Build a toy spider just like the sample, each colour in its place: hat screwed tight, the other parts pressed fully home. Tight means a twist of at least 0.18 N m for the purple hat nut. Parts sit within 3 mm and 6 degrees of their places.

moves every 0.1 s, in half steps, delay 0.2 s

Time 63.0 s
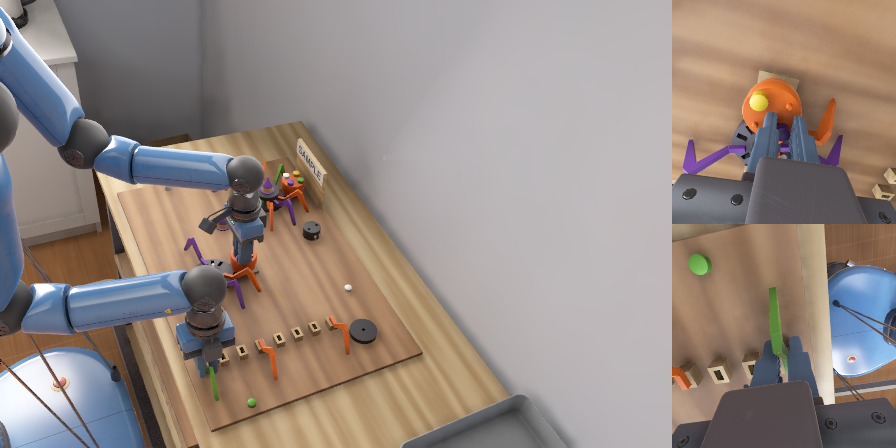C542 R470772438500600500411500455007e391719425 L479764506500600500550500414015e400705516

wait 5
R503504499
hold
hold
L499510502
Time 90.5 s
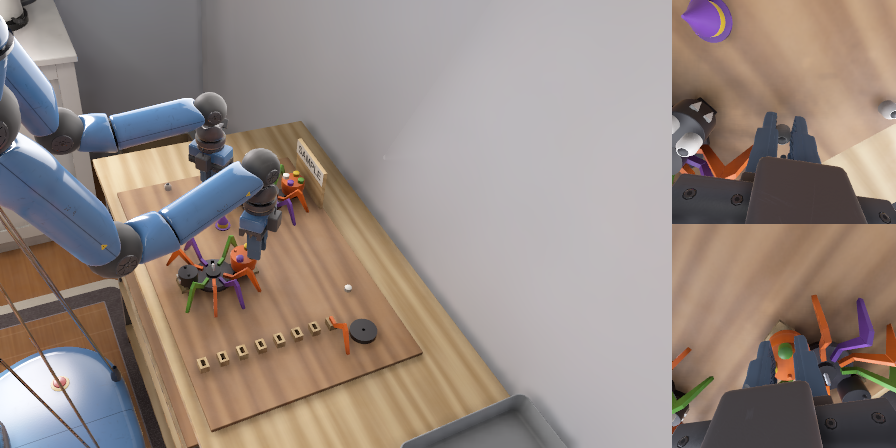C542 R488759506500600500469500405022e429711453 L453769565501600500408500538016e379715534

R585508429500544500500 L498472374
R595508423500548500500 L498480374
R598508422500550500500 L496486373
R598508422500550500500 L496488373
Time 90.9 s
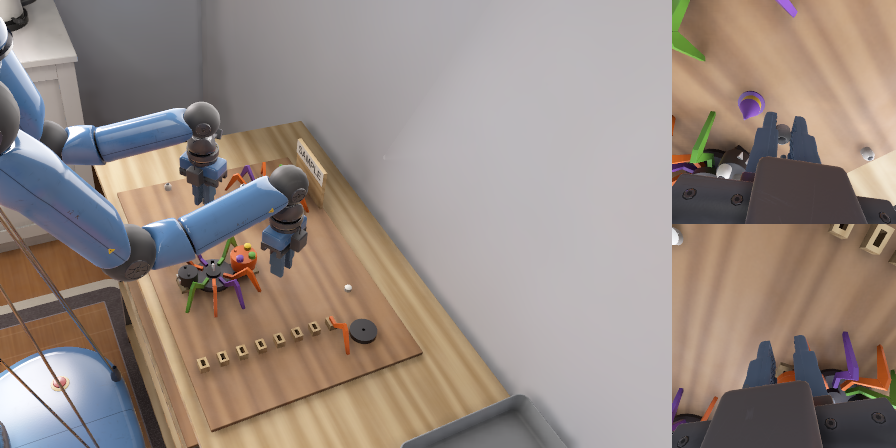C542 R503760493500600500445500417022e435710450 L453762542500600500408500538016e375716528

R592510424498548499500 L496494373
R584514430499542497500 L498502374
R564518449499532497500 L499512377
R542518467498522499500 L497520388
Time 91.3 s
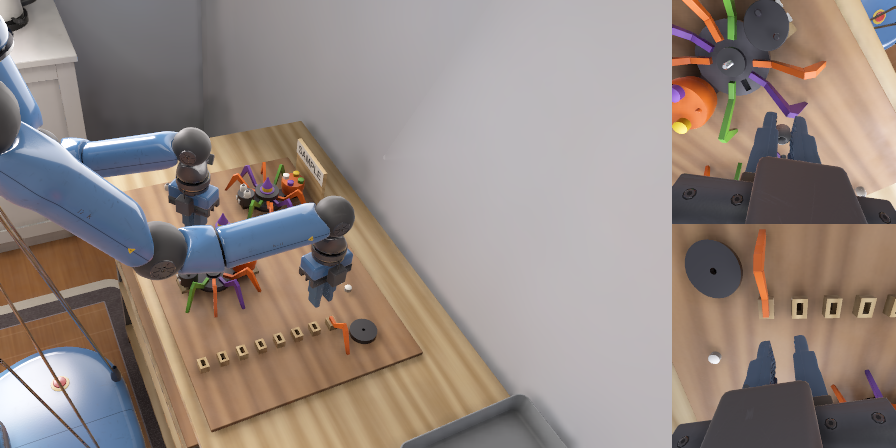C542 R524762476499600500418499443022e449703447 L452759514500600500408500538016e374717521

R520510486 L498522416
R504504498501502498500 L499520446
R499502502 L499512474
hold
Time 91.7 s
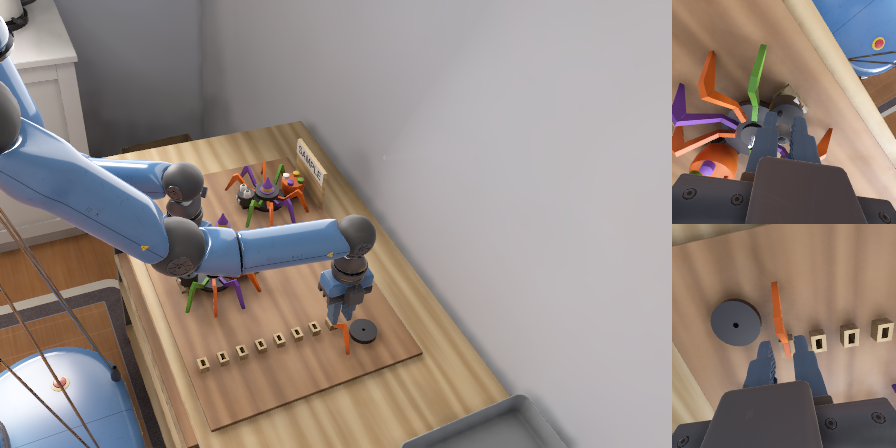C542 R532764470500600500411500455022e457698445 L452763492500600500408500539016e376716515

hold
R500502500
R500504500 L501504498
R500518500 L501506498
R500530500498502499500 L500508500
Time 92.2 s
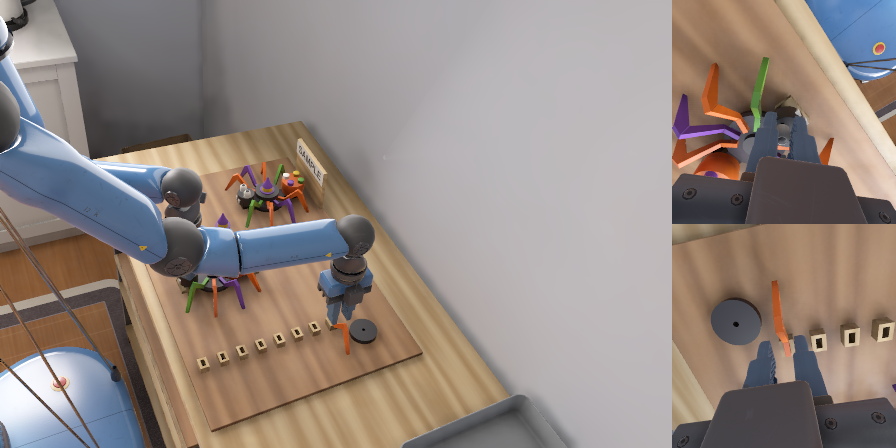C542 R532764470500600500411500455022e456698445 L452763491500600500408500538016e376716514

R500534500 L499514502
R500530500500500500478 L499518502
R500518500 L500518500
L500516500
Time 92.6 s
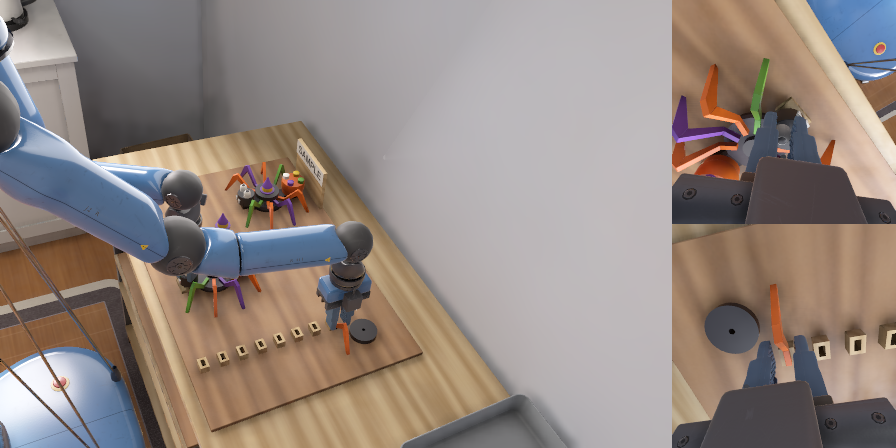C542 R532770470500600499411500455022e458697445 L452766491500600500408500538016e376716514

L500516500
R503504499
hold
hold
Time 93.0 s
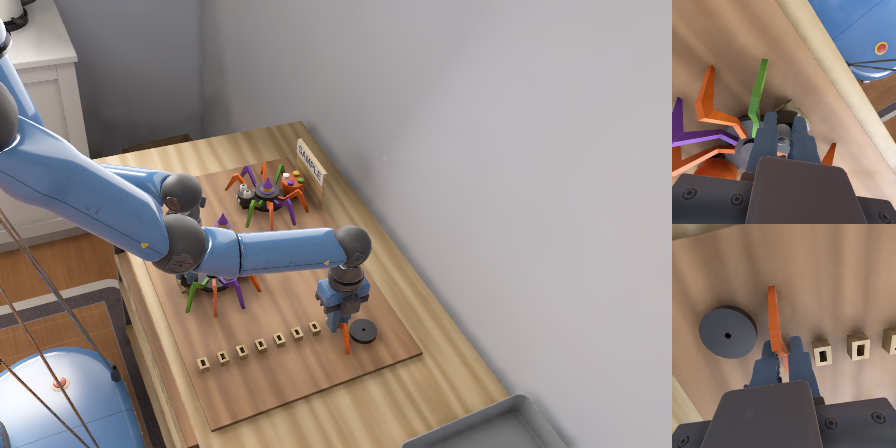C542 R532771470500600500411500455006e458697445 L452766491501600500408500538016e376716514

hold
hold
L500510500
L500508500498500499515
L500506500498500499507
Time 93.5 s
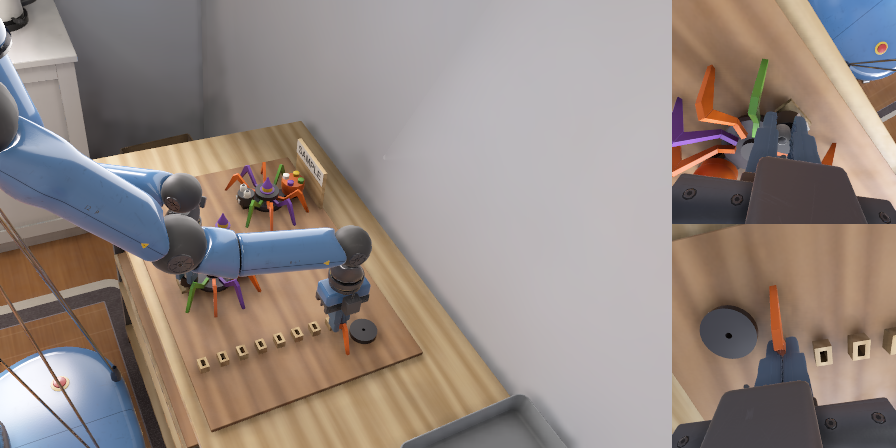C542 R532771470500600500411500455006e458697445 L452766491500600500408500538016e376716514

hold
hold
hold
hold
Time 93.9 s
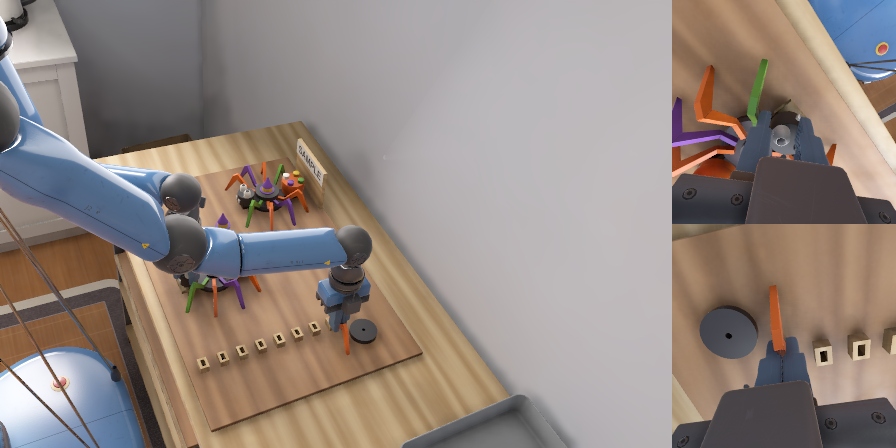C542 R532771470500600500411500455006e458697445 L451767491501600500408501538023e375716515

R501502498
R501488498
R500472500500498500500 L501500498
R493460505500492500500 L501488498
R481460512500478500500 L500474500
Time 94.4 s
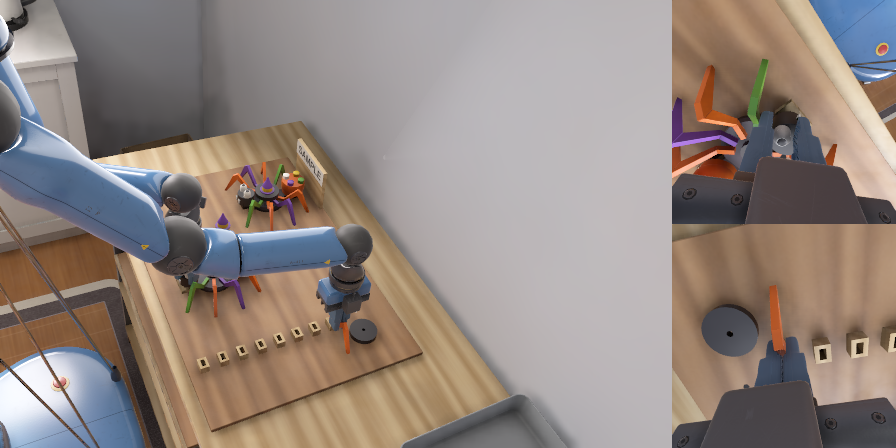C542 R532768470500600500411500455006e457698445 L452767491501600499408501538023e375716515

R457470526500452500500 L496468507500496500500
R435476541499426502500 L494472519502492501500
R416480553499404502500 L485484547500480500500
R407482562500390500500 L478496575500466500500
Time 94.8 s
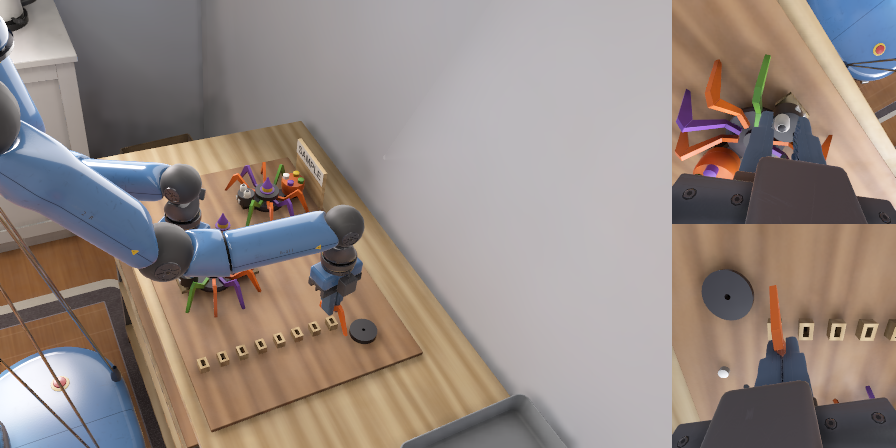C542 R525761474500600500426500432006e452702445 L451761492501600500407501536023e375716515

R400484565500386500500 L469504598499454502500
R401484563499386502500 L465504614500448500510
R401486563499386502500 L464508620502446501500
R401486563499386502500 L464512620502446501500
